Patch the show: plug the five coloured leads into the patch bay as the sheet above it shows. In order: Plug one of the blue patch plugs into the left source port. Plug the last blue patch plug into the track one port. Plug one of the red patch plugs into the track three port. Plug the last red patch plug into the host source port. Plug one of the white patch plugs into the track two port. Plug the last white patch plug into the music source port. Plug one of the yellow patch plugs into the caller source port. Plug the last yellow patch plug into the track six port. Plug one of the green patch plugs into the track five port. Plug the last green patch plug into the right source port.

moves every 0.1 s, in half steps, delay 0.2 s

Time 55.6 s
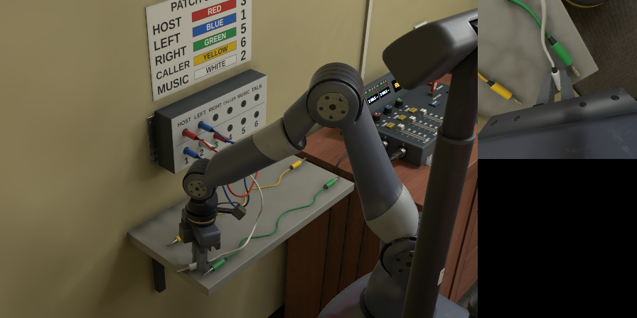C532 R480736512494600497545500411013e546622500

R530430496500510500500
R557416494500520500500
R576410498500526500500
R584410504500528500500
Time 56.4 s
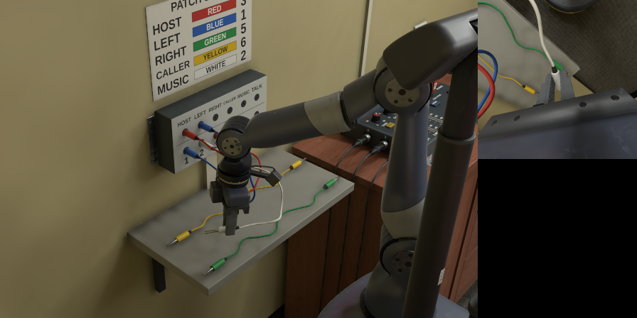C532 R499708512492600499522501402013e577611494

R571416565500542498500
R562426581500542498500
R549434598500542500500
R538444609502542500500
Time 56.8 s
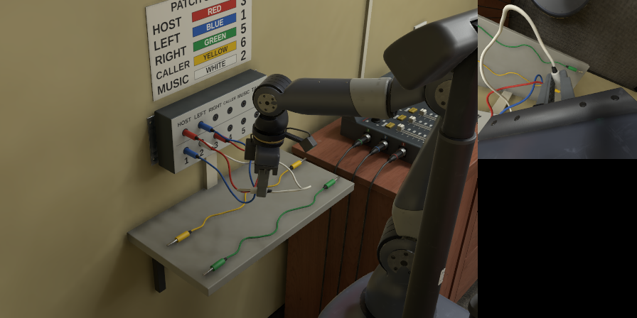C532 R516689522492600500493500400013e595611488

R521460620502542498500
R507474627500540498500
R492490630500536500500
R482502629502532500500
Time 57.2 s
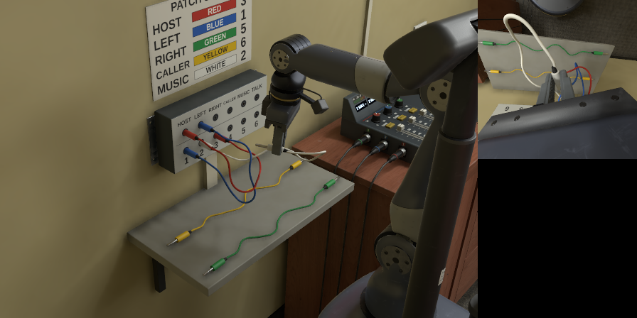C532 R524676544492600503462500407013e592611488

R475510624502530500500
R471514616502526500500
R475514594502520500500
R483510565502514502500
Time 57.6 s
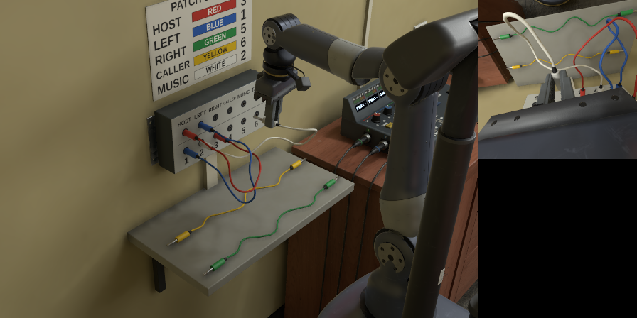C532 R520676571494600504441500420013e578612504

R492506533502508502500
R497502512
hold
hold
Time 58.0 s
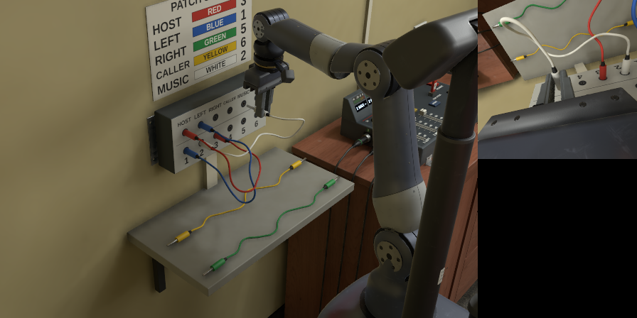C532 R516678586494600506432500427013e571616515

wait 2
R498498506498500500500
R491498511498500498500
R487500515
R481500519
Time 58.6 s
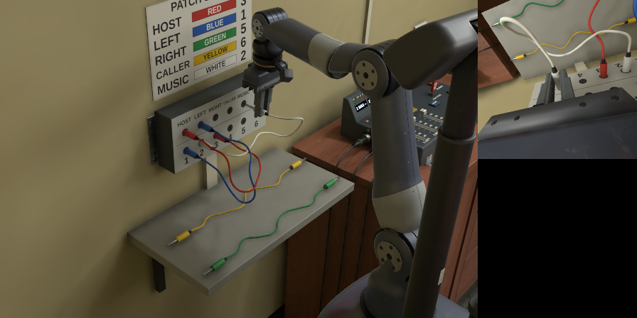C532 R515678587494600505432500427013e570616516

R476500522
R474500524
R474500526
R472500528
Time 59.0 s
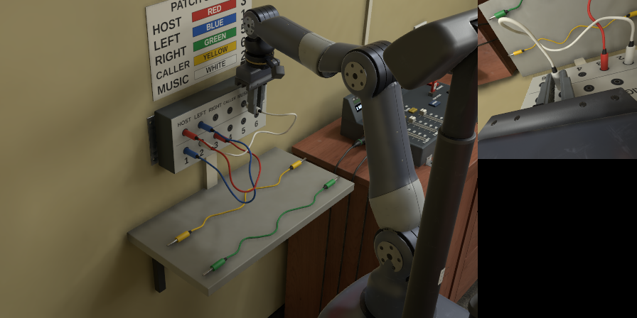C532 R511678591495600505432500427013e566618521

R476500522
hold
R491502509
R496502504
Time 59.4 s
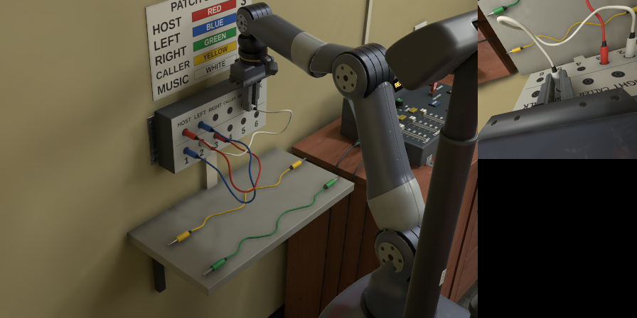C532 R509678593497600503432500427013e562622525

R498502504
hold
hold
R496500504502500504515
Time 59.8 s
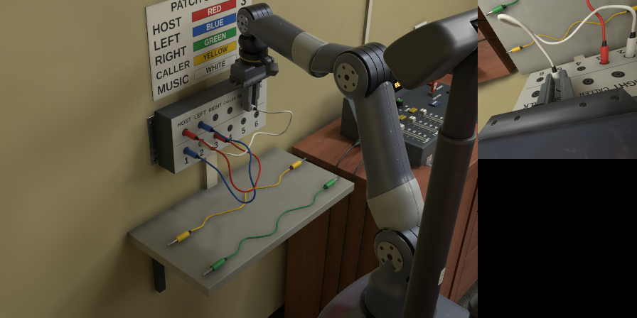C532 R509678593496600504432500427013e563621524

hold
hold
hold
hold
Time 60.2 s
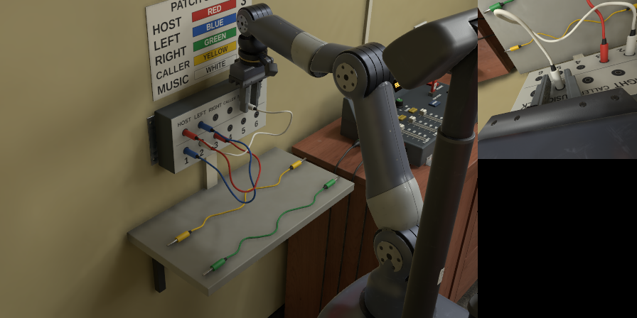C532 R508678594495600504432499427028e563621525

hold
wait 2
R506488494
R513468489
R503456466500494500500
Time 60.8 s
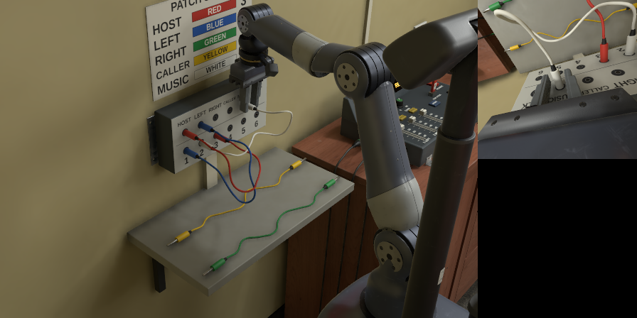C532 R508678594494600505432500427028e563621524

R479460430500484500500
R457470405500474500500
R442484391500468500500
R434498393500464500500
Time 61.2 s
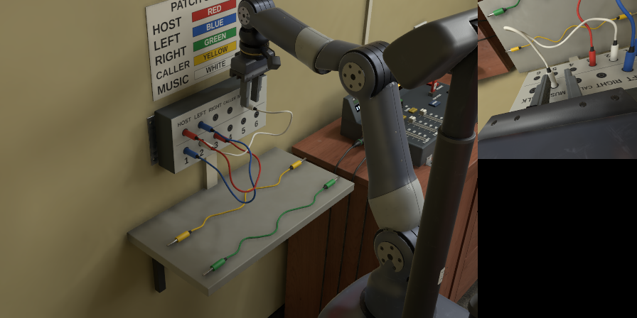C532 R507671586494600504436500423028e565618519

R428504392500458500500
R423510400500456500500
R419518404498454500500
R415528407498450500500
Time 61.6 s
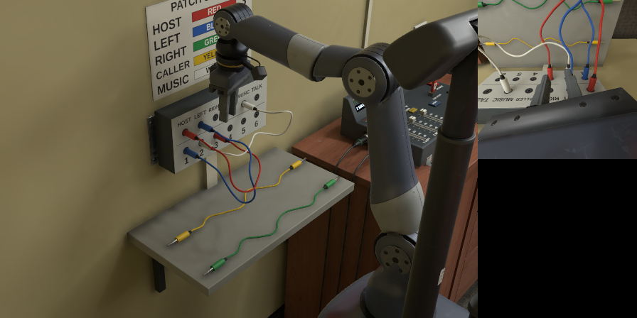C532 R493669562493600503459500409028e564616510

R416538416500446500500
R421558424500442500500
R431578435500442502500
R444596446498444502500
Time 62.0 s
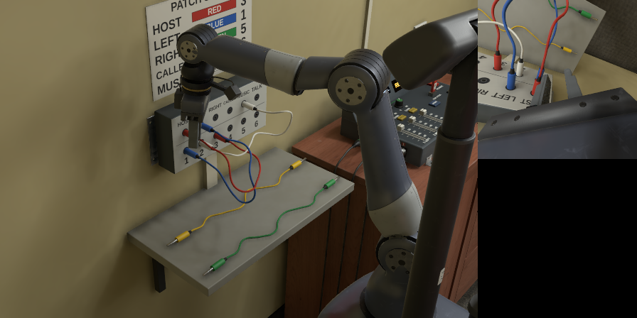C532 R475675542493600501496500400028e556618506

R457606459498448500500
R468612472500450500500
R478616478500454502500
R487612485500458502500
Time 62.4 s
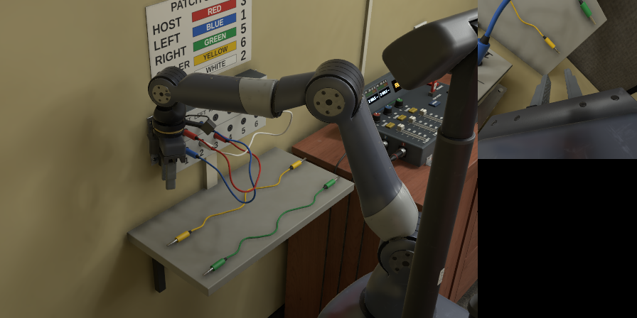C532 R462695530494600497537500407028e545623506

R495600492500462500500
R500584496500466500500
R504568500500472502500
R506546502500482502500
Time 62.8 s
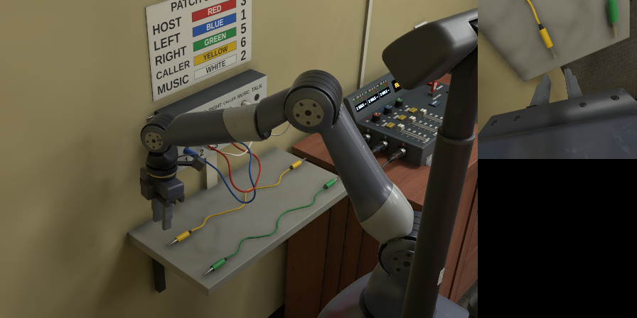C532 R458720526495600495565500424028e536629507

R504518502
hold
R504496500500500500500
hold
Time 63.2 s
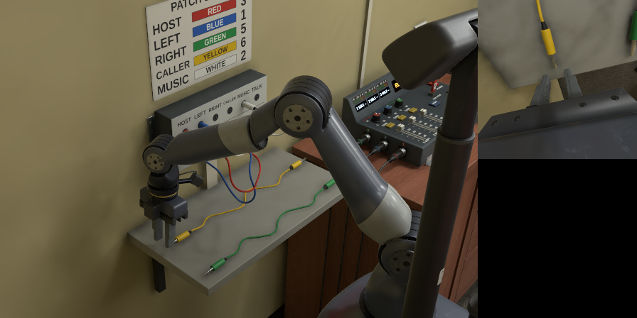C532 R458730526495600495575500434028e533632508

R510506507
R521518520500502500500
R530522528500504500500
R534516533
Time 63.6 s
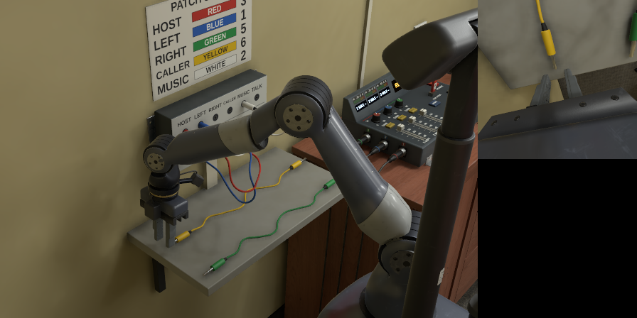C532 R459731527495600495575500434028e533632508

R534510533
R532506528
R523502520
hold
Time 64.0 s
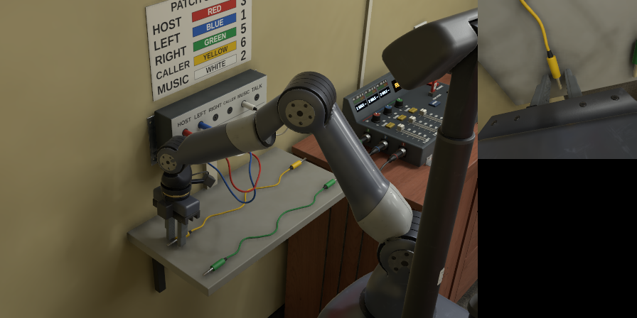C532 R466735533495600495574500433028e535631512

hold
hold
R502498500502500500472
hold
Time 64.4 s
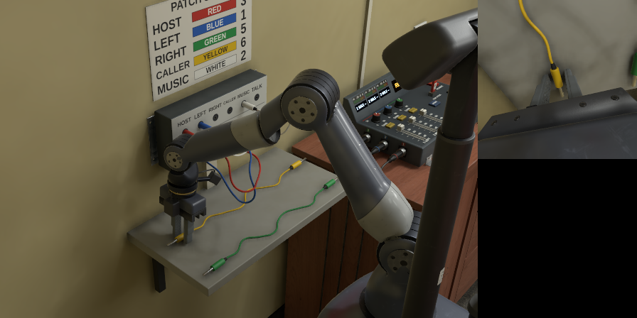C532 R468735536495600495574500433028e536630513

hold
hold
hold
hold
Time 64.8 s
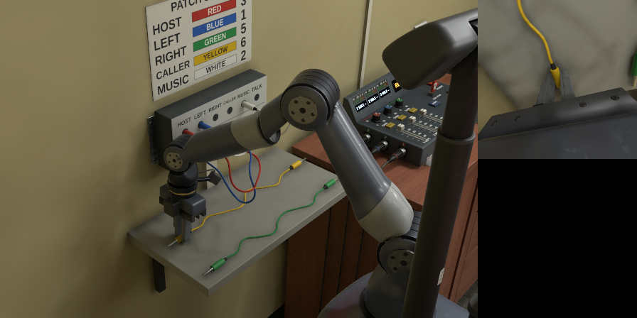C532 R468735536495600495574500433013e536630513

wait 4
R494494496
R479490484
R468484476498502500500
R462478471498506502500
R472470468500518502500
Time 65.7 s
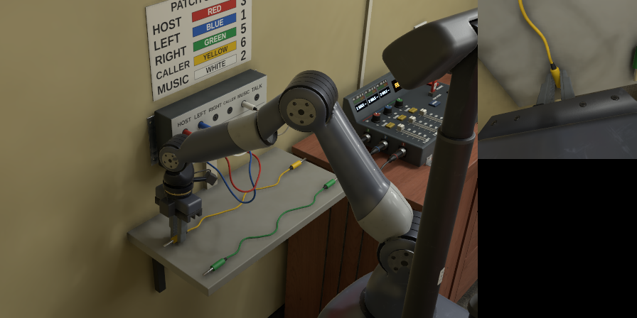C532 R465734534496600495574500433013e535631512

R497462462500536502500
R527456458498552502500
R560458452498558502500
R582458450498554502500
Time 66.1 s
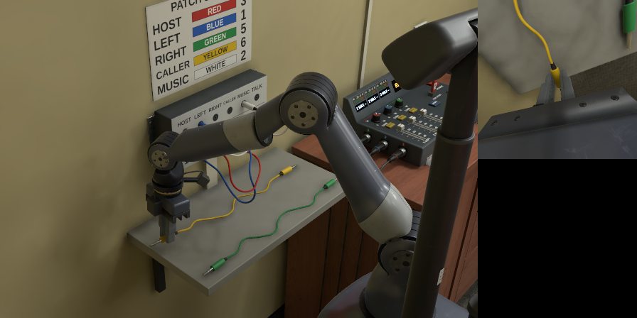C532 R461727526494600496560501420013e535630508

R598450455500546500500
R603438469500530498500
R603428486
R602422498498498498500
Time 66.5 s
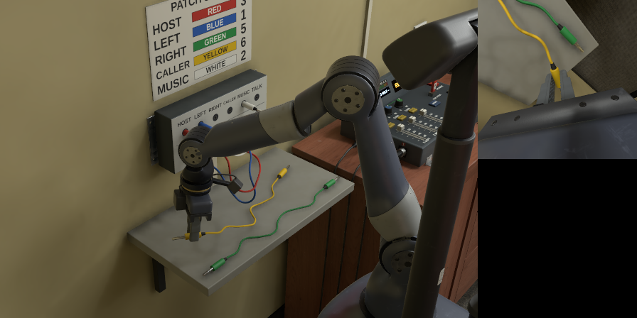C532 R479718517491600499526501403013e553618500

R602418504498488498500
R595416515500490498500
R588414531500498500500
R572416553500516498500
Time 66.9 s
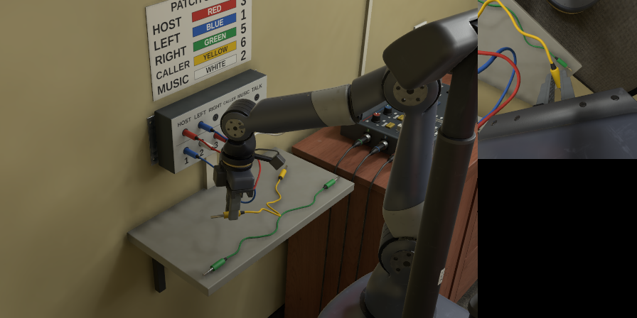C532 R501701516492600498528500404013e577611494

R550422578500536498500
R529432594500550498500
R511448601500558498500
R500460604500560498500
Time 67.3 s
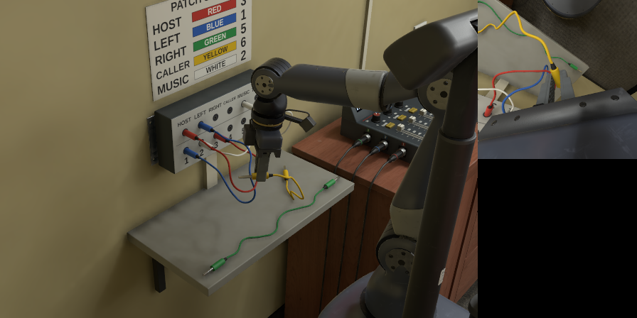C532 R514683529491600499510500401013e592611489

R496470604502560500500
R496478606502562500500
R498486608500562500500
R492498606500554500500
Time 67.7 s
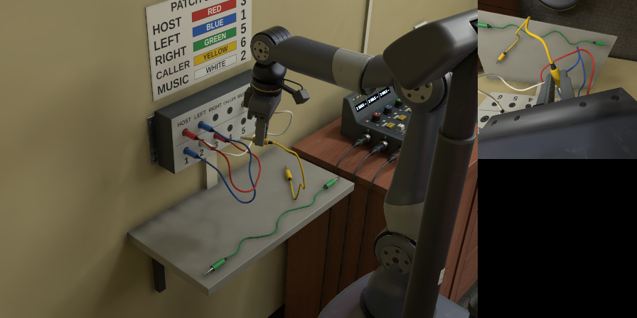C532 R514675551492600503465500406013e584611494

R483510595502542500500
R474516576502526500500
R470516552
R476512528500502500500
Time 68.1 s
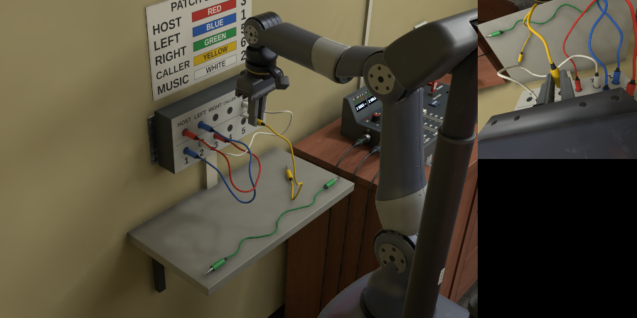C532 R511676572494600505434500425013e574613507

hold
R500498500
hold
hold
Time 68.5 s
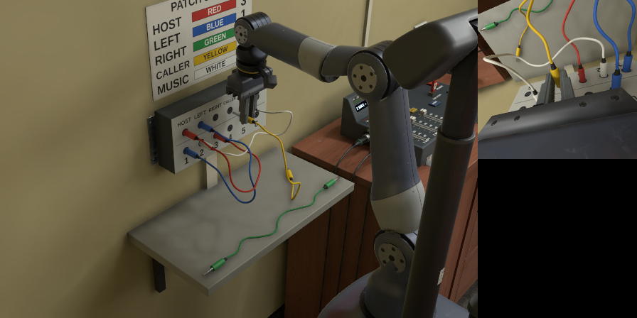C532 R507678578495600505432500427013e568616513

R502500500
hold
R498498506500502500500
R491498511
R485498515
R481498519
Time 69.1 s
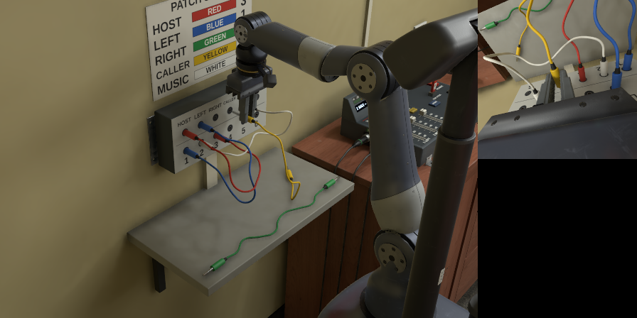C532 R506677579494600505431500427013e567616514

R478500522
R476500526
R474500528500500500500
R472500528
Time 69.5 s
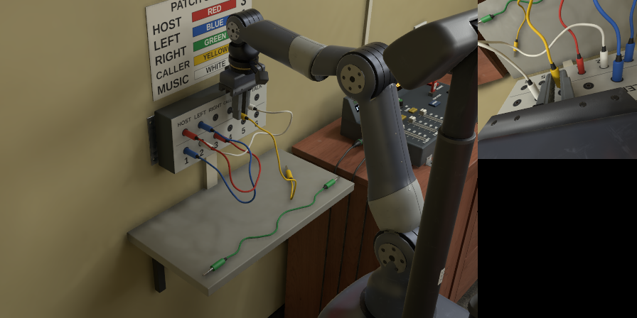C532 R502677583495600505431500427013e563618518

R478500522
hold
R493500510
R498500504
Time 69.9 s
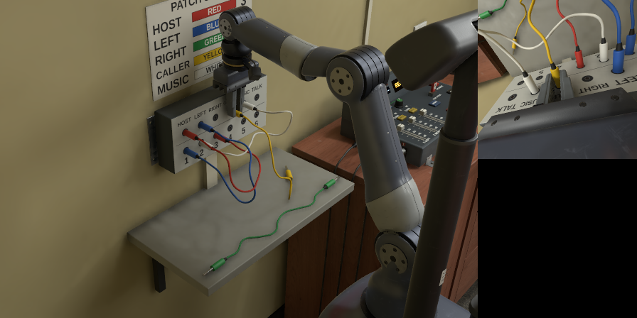C532 R499677585497600503432500427013e559622523

hold
R498500504
hold
hold
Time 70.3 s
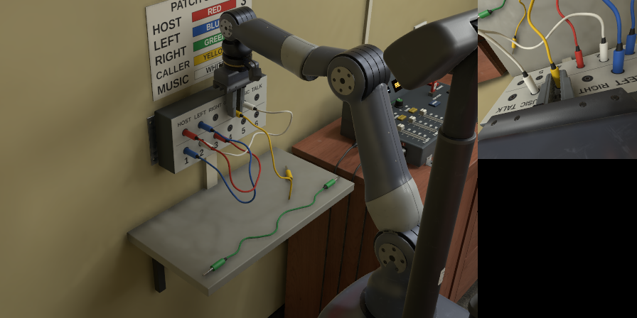C532 R499677585496600504431500427013e559621522

R498500504502500504518
hold
hold
hold
hold
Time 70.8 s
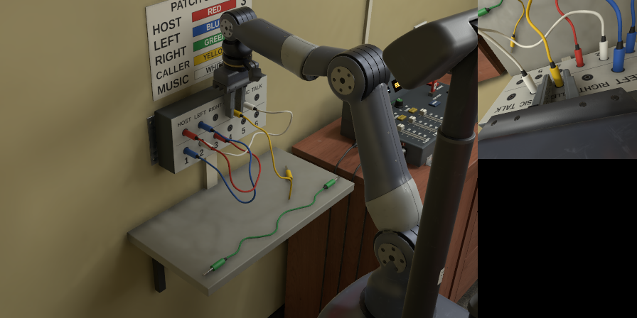C532 R499678585495600504431499427028e560621522

hold
hold
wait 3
R509490493
R521476482
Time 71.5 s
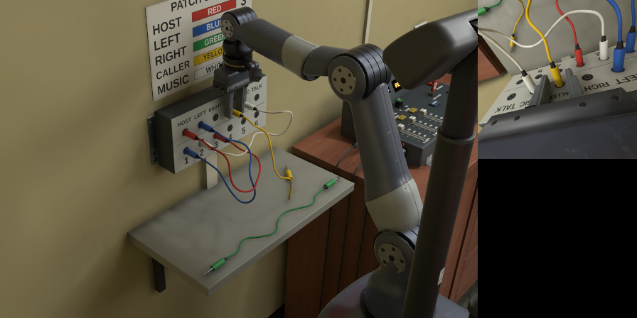C532 R499678585494600504431499427031e560621522

R541464467502502500500
R560456454
R580468448502504502500
R600494449504508506500
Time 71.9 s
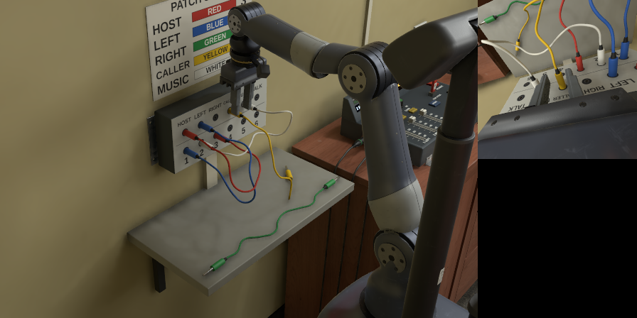C532 R505672580494600505431500428031e564618517

R612518454507512509500
R611534462509514509500
R604556482511516511500
R590578503513518513500
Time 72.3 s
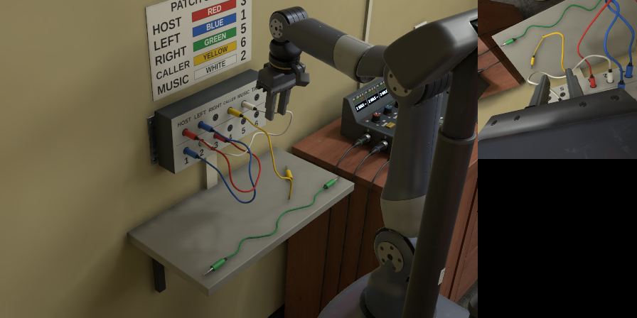C532 R526672570490599510426499432031e581611500

R568594523513520513500
R549600542515522513500
R532602555517522511500
R522604562517520511500
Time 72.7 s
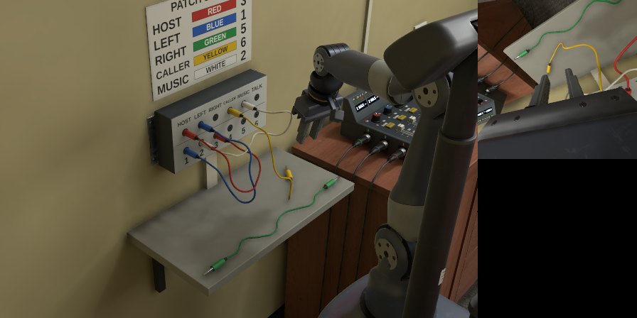C532 R543690572482596521418497443031e590611487

R509600567519518511500
R500598576519518511500
R484586577517516509500
R465572572514514507500
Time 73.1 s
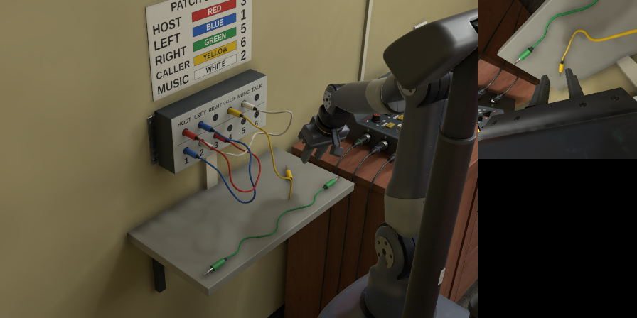C532 R547712586478590537410496456031e586611497

R452552557508512505500
R449536540504510502500
R462520525
R483508511
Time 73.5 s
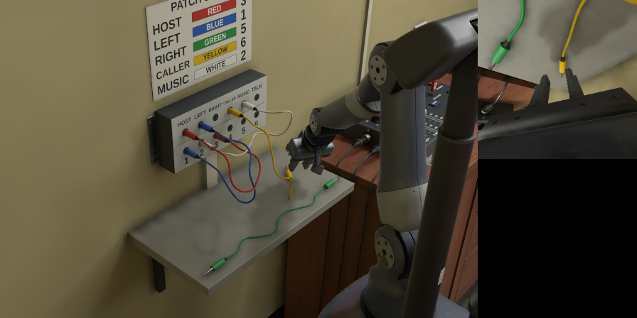C532 R540726600478586546406495465031e578615517

R496502502
hold
hold
hold
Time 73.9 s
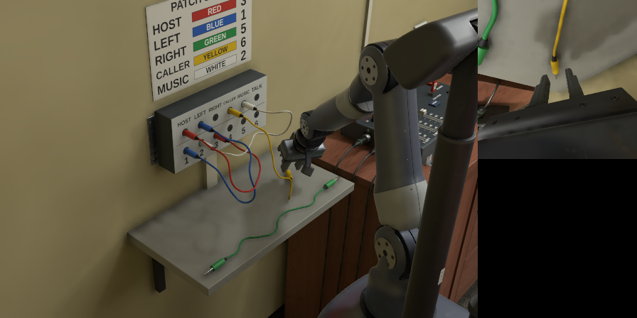C532 R536728602479586547406495466031e574617522

R500512498
R500526498
R500530498500502500500
R500526498
R500514500
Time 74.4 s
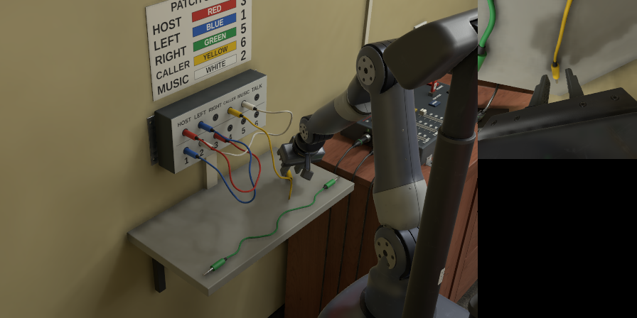C532 R536732602479586547406495467031e573618523

hold
hold
R500498500500500500469
hold
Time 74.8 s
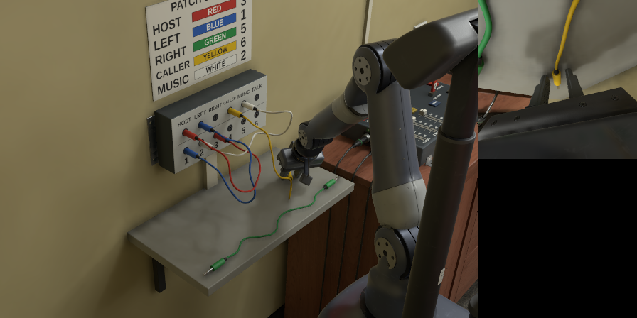C532 R536735602479586547406495467031e572619526

hold
hold
R502500498
hold
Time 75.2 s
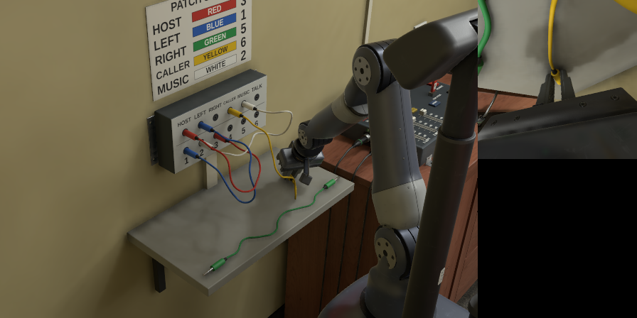C532 R536735602479586547406495467013e572619526

hold
hold
hold
hold
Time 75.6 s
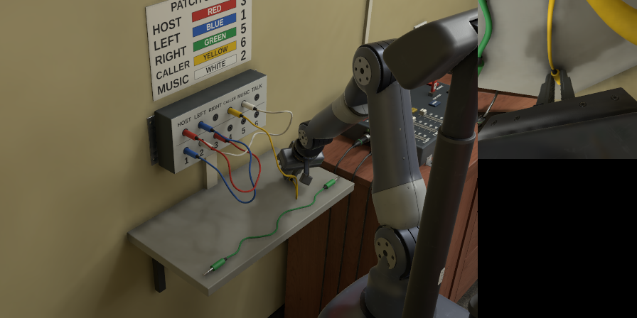C532 R536735602479586547406495467013e572619526

R502496500
R504480498
R513462491500498500500
R538450473500496500500
R564442453500492500500
R572430443502488498500
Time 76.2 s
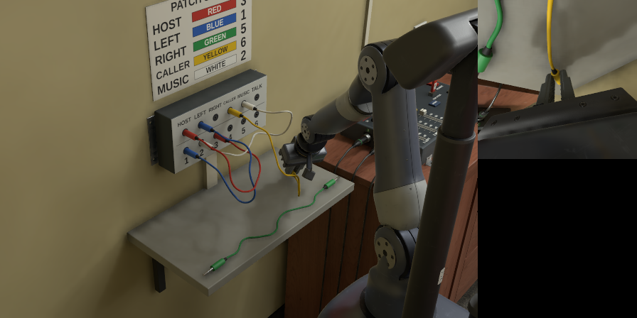C532 R538729600479586547406495466013e574617522

R568418443502484498500
R556404450500482498500
R539394461500480496500
R509388483500480496500
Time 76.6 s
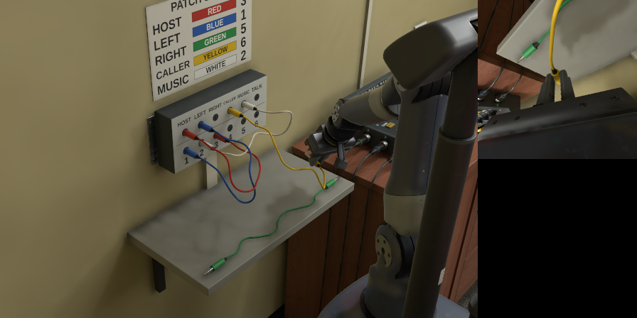C532 R553713588474585545410496457013e585611501

R481388507500482498500
R456398531500484498500
R434406547500486498500
R422418554500486500500
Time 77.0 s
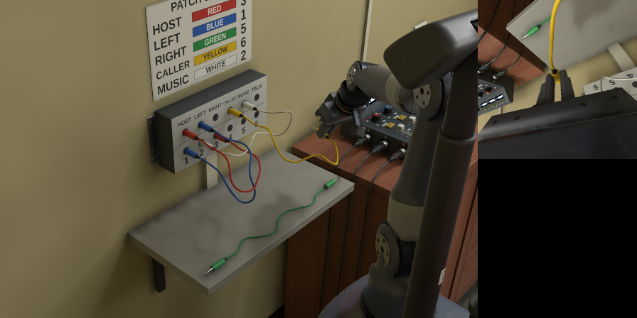C532 R553689586470586542417498444013e590611484

R418430550500484500500
R419466532502478498500
R427506515504474498500
R448546496502482500500
